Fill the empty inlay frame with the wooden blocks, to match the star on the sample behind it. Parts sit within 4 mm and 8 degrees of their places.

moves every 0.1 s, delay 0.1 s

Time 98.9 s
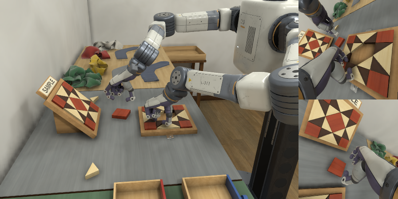C525 R471606468500600500403500523030t516516607i516578608m506543574r490540566l478539560e517544543 L508614439498600497576500435013t518473607i518434608m506455566r490458558l479460553e571548356

hold
hold
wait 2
Rt499494508i499507511 Lt500499499i500502499
Rt499492511 Lt499500500i500501500
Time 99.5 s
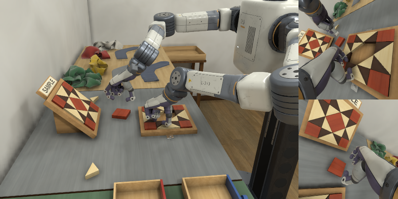C525 R471606468500600500403500523030t516516607i516578608m506543574r490540566l478539560e517544543 L508614438498600497576500435013t518473607i518434608m506455566r490458558l479460553e571548356

Ri500506508 Lt500502500i500498500
Ri500502502 Lt500505501i500495500
Lt500504500m500500501r500500501l500500501
Lt500502500m500501504r500502503
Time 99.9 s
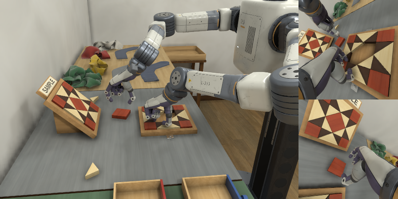C525 R471606468500600500403500524042t515508618i515586619m506543574r490540566l478539560e517544543 L508614438498600497576500435019t517477607i517430609m506455567r490458559l479460553e571548356

Lm500501505r500501505l500500502
Li500500499m500501505r500501505
Li499500499m500500504r500500504l500500502
hold
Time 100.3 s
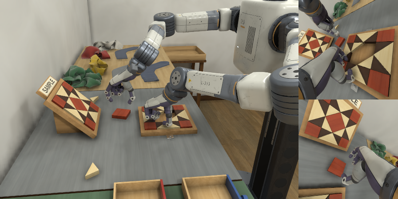C525 R471606468500600500403500524042t515508618i515586619m506543574r490540566l478539560e517544543 L508614438498600497576500435019t517477607i517429608m506457572r490460564l478460555e571548356

Lr500500502l500500502
Lm500500501
L500495500l500500502
L499486499
R500503497 L491479489500497500500l501501502
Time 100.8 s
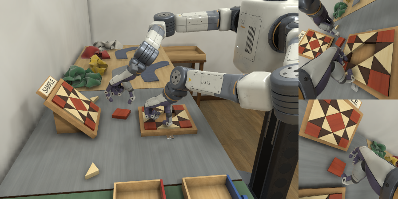C525 R471606468500600500403500524042t515508618i515586619m506543574r490540566l478539560e517544543 L508613438498600497576500435019t517477607i517429608m506456574r490460566l478460558e571548356

R501506491500499500500 L479478473500493500500
R501509488 L468485459501489500500
R501508489 L461493451501487499500
R500505493 L459498448501486499500
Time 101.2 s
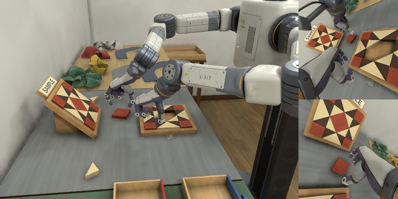C525 R471609465500600500403500523042t515508618i515586619m506543574r490540566l478539560e517545539 L496605424499600497585500447019t517477607i517429608m506456574r490460566l479461559e574544354

L457499447501485500500e498497501
R500501500 L458500448501485500500e494498503
L458500447500485500500e490497505
L460501449500486500500
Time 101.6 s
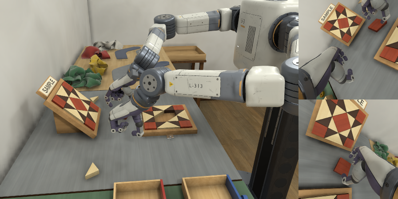C525 R471610464500600500403500523042t515508618i515586619m506543574r490540566l478539560e517545538 L480605404500600499593500464019t517477607i517429608m506456574r490460566l479461559e573543354

L460501450500487501500
L466505457500488501500
L474511467500491500500
L483514479500494500500
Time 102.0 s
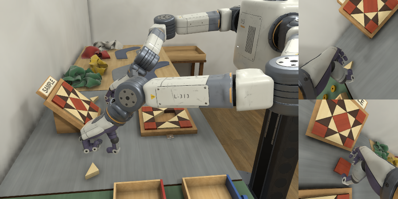C525 R471610464500600500403500523042t515508618i515586619m506543574r490540566l478539560e517546538 L464607383500600500598500482019t517477607i517429608m506456574r490460566l479461559e566545359

L492514490
L498511497
hold
hold
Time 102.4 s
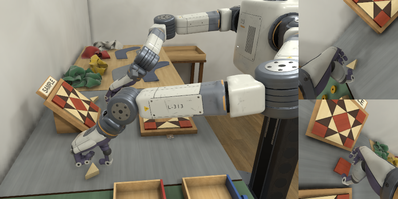C525 R471610464500600500403500523042t515508618i515586619m506543574r490540566l478539560e517546538 L461611380500600500599500485019t517477607i517429608m506456574r490460566l479461559e564547360

hold
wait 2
R501504500
R501508500
R501512500
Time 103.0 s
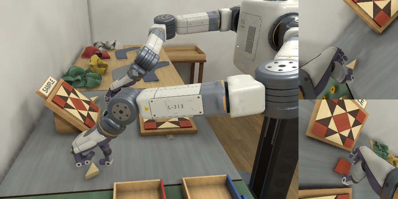C525 R471611464500600500403500523042t515508618i515586619m506543574r490540566l478539560e517546538 L461611381500600500599500485019t517477607i517429608m506456574r490460566l479461559e564547360

R500513500
R500512500
R500510500
R501507500
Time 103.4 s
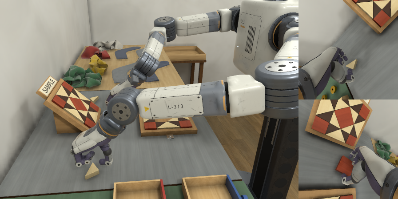C525 R471616464500600500403500523042t515508618i515586619m506543574r490540566l478539560e518549537 L461611381500600500599500485019t517477607i517429608m506456574r490460566l479461559e564547360

R501504499
R500501499
hold
hold
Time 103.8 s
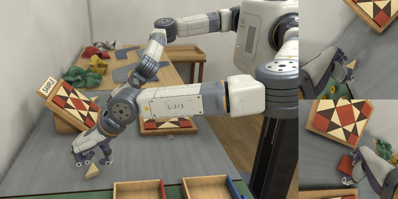C525 R471617464500600500403500523042t515508618i515586619m506543574r490540566l478539560e518549537 L461611381500600500599500485019t517477607i517429608m506456574r490460566l479461559e564547360

Rt500499500
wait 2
Rt500505493i500495493
R500501500t500505492
Rt500505492i500495492
Rt500501501i500499501
Rt501502504i501496503m500500499r500500499l501500499
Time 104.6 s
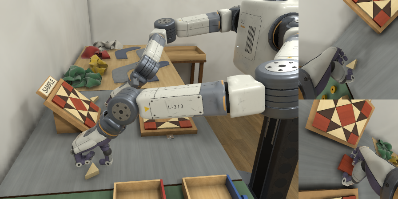C525 R471617464500600500403500523036t515512610i515583611m506543574r490540566l478539560e518550537 L461611381500600500599500485019t517477607i517429608m506456574r490460566l479461559e564547360

Rt501506504i501492503m500500497r500500497l501500497
R500494500t500508501i501491500
R501485500t500508499i501492498m500500497r500500497
R510478498500493500500t500508498m500500497r500500497l501500498
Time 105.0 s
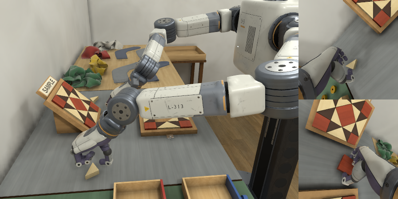C525 R471616464500600500403500523035t515512615i515581615m506544571r490540563l479540557e517548537 L461611381500600500599500485019t517477607i517429608m506456574r490460566l479461559e564547360

R527474493501480500500m500500497l501500498 L500500500
R544478489500467499500m500500497r500500497l500500498
R556489485500458499500m500500497r500500497l500500498
R560498485500456499500
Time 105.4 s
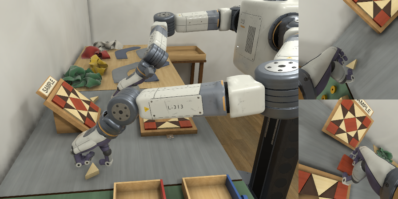C525 R485606460500600500401500489035t515512614i515581614m506544568r490540560l479540555e517542546 L461611381500600500599500485019t517477607i517429608m506456574r490460566l479461559e564547360

R559501485500456500500m500500497r500501498l500501498
R552502486500461500500e501500514
R543504488500468499500e501504507
R530507492500477499500m500501498r499501499l500501498e501505504
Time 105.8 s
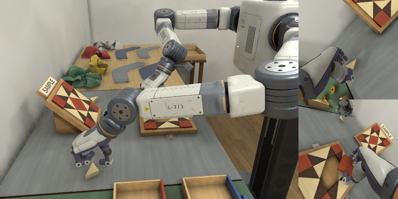C525 R508607454499600501424500435035t515512613i515581614m506544565r491541558l479541553e517541552 L461612381500600500599500485019t517477607i517429608m506456574r490460566l479461559e564547360

R517509496499487499500e501505501
R507509499500494499500
R502505499r500501499
hold
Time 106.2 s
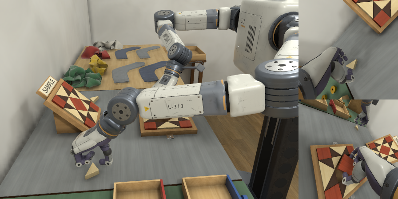C525 R514610453500600501437501423036t515512613i515581614m506545563r490541557l478541551e518543552 L461612381500600500599500485019t517477607i517429608m506456574r490460566l479461559e564547360

hold
hold
hold
R500501500499501500500 L499503500
R500502500499501501500 L499506501500499500500
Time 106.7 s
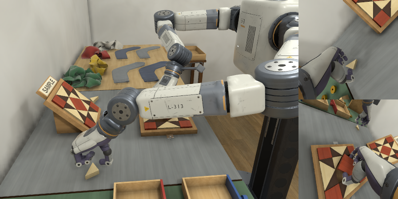C525 R514610452500600501437501423036t515512613i515581614m506545563r490542556l478541551e518543552 L461611381500600500599500485019t517477607i517429608m506456574r490460566l479461559e564547360

R500503500499501501500 L499510501
R500504500 L500511501
R500506500 L500510500
R500508500 L500508500
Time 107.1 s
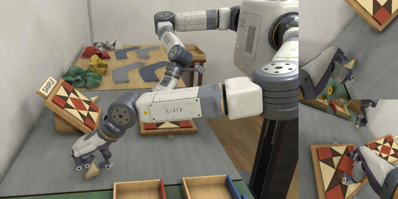C525 R514612452499600499436499424036t515512613i515581614m506545563r490542556l478541551e518545552 L461616381500600500599500485019t517477607i517429608m506456574r490460566l479461559e563549361

R500508500 L500506500
R500506500 L500503500
R500503500
R500501500
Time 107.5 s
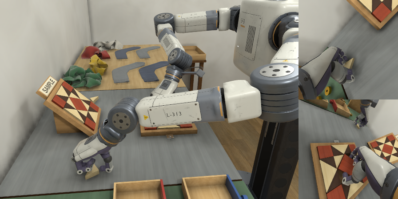C525 R514615452500600499436499424036t515512613i515581614m506545563r490542556l478541551e518546552 L461618381500600500599500485019t517477607i517429608m506456574r490460566l479461559e563549361

hold
R500500500
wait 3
Rt501504500i500496499 Lt500495499i501505500
Rt499500500i500499500
Rt500499503i500502504 Li501505500
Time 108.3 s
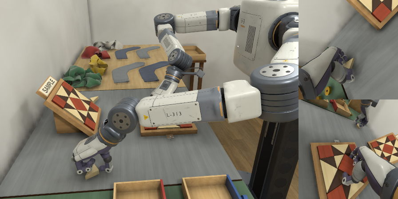C525 R514615452499600499436499424037t515512614i515582614m506545563r490542556l478541551e518546552 L461618381500600500599500485014t517474606i517433608m506456574r490460566l479461559e563549361

Rt499499504 Lt500498500i500505500
Rt500499503 Lt500502500i500501500
Rt500499502i500500501 Lt500499499i500503498m500500499r500500498l500500499
Lt500496498i501505497m500500497r500500497l500500497
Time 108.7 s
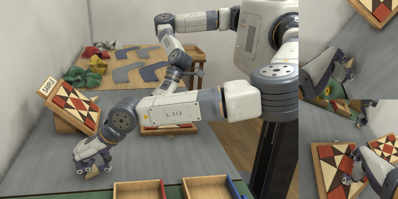C525 R514615452499600499436499424039t514510617i515583618m506545563r490542556l478541551e518546552 L461617381500600500599500485014t517474606i517435608m506456574r490460566l479461559e563549361

Lt500493498i501507497
R500496500t500499500i500501500m500499504r500499504l500500502 Lt500494498m500500497r500500497
R500487500m500498507l500499503 Lm500500497r500500497l501499498
R491479505500503500500m500499507 L500496500m500500497l501499498
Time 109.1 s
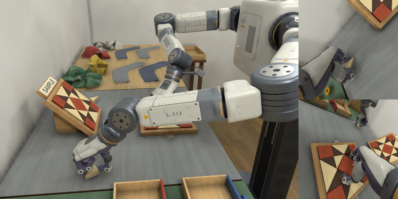C525 R514612452499600499436499424040t514509618i515584618m506543566r490541559l478541553e518545552 L461617381500600500599500485013t518473607i517434608m506456570r491460562l479460556e563549361

R478476513500509500500i500501500m500500506r500500502l501498503 L500486500m500500497r499500497l500499498
R463480520500515500500i500501500m500501504r500500502l500499503 L505474507501497501500
R453489526500519500500m500500503 L514466519501493500500m500500497r500500497l500500498
R448497530500522500500m500500502r500500502l500500502 L525470534500488500500e513480489
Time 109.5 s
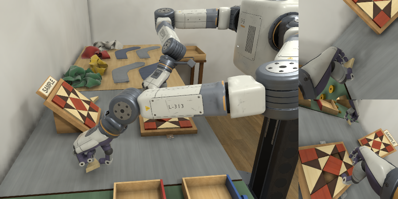C525 R501605460499600499422499437041t515509618i515585618m506544573r490541562l478539556e518540558 L464608384500600501599500490013t518473607i517434608m506456567r490460559l479459554e566545359

R446500531500523500500r500500502l501500502 L534484546500483499500m500500497r500499498l500499498
R446500530500522500500r500500502 L539497552500481499500
R445499530500522500500r500500502l500500502 L540501554500480499500
R445501530501522500500r500500502l500500502 L540501554500480500500m500499498r500499499l500500499
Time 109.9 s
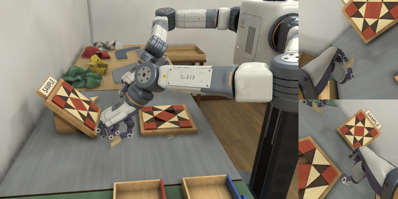C525 R478604473500600499406500466040t515509618i515585618m506543574r490541564l479539558e519540562 L479604405500600500599500516013t518473607i517434608m506456564r490459557l478458552e568542357

R446501530501522500500 L541501555500480499500
R446500530500522500500r500499501 L541501556500480499500e471505521
R446500530500522501500 L540501555500480499500r500499499e465506528
R447500529500522501500 L540501556500480499500e460509536
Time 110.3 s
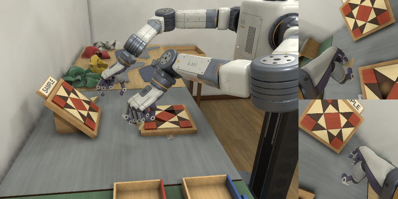C525 R458604484501600500400500493040t515509618i515585618m506543574r490540566l478539560e519541561 L494604424499600500591501541013t518473607i517434608m506455563r490458557l478459551e562544362

R451502526500520501500 L541502556500480498500e458514543
R459506522500517501500 L541501555500480498500e457509550
R470513516501512501500 L539501553500481499500e457492556
R482516510501508501500 L534504546500484499500e463483558
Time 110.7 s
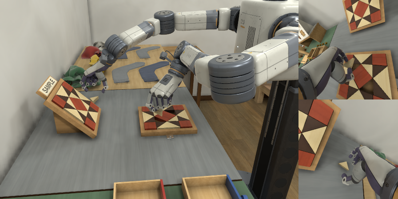C525 R439606495500600500402500520041t515509618i515585618m506543574r490540566l478539560e518543553 L511604447499600501576500565013t518473607i517434608m506455563r490458556l478459551e545548378

R492515504 L527509537499487498500e472484550
R498509500 L519512525499491498500e482490537
R500505499500500500500 L510513512500495499500e491495522
L504510504e496496510
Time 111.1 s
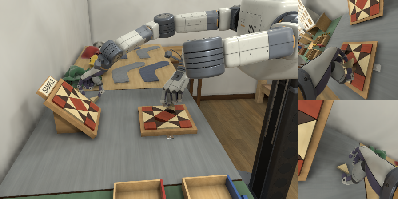C525 R435611497500600500403500525041t515509618i515585618m506543574r490540566l478539560e517546548 L521607460499600500564500577013t518473607i517434608m506455563r490458556l478459551e533542399

L501506501
hold
hold
hold
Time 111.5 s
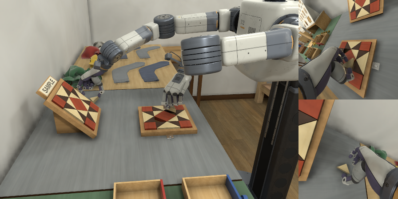C525 R435611496500600500403500525041t515509618i515585618m506543574r490540566l478539560e517547549 L521610461499600501564500577013t518473607i517434608m506455563r490458556l478459551e532541401

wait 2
Rt501507491i501489489 L501501499501502501500
R501501500t502511488 L502503499503504502500e502494494
R502502500t502510490i502490491 L502504499e501491495
R502503501t501507496i500502499 L501505500502502501500e500492499
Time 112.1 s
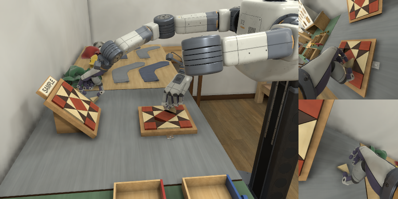C525 R436612496500600500403500525029t515515611i516575610m506543574r490540566l478539560e517546549 L521610461498600503566499575013t518473607i517434608m506455563r490458556l478459551e533541400

R501504501t500502498i500497499l501500499 L500507500e499496502
R500505501t500502500i500497500l501500500e500503501 L500507500
R500505500500499500500t500502500 L499505500
R500505500t500499500i500499500 L500504500
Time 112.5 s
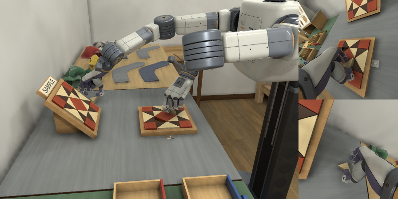C525 R436614497500600500403500525021t516521606i517572608m506543574r490540566l479539559e518547549 L522613461498600504567498574013t518473607i517434608m506455563r490458556l478459551e533538400

R501508500t501503499i501496499m500500499r500500499l500500499 L501505500
R500506500t500500499i500499500m500500501r500501500l500499500
R500506500t500503499i500497499m500500499r500500499l500500499
R500505500t500500501i500502501m500500501r500500501l500500501
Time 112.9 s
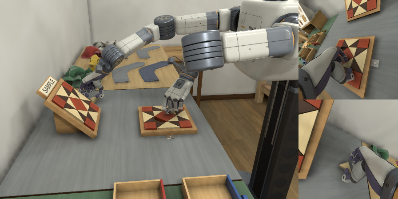C525 R436616497500600500403500524018t517523606i517569607m506543573r490540565l479539559e518548549 L522614461498600504567498574013t518473607i517434608m506455563r490458556l478459551e532539400

R500503500 Lt498494497
R500502500
hold
hold
